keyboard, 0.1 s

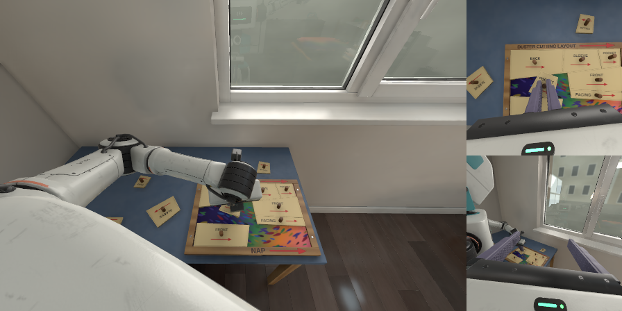R 435 63 -89, -47 14 87, 88 8 46, 128. L -3 500 269, -5 94 34, 99 0 14, 12. Base. Head 26 46. Camera 587, 0 72 70, 100 0 0

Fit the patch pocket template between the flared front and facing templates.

L> d17 f2 s15 q4 x12
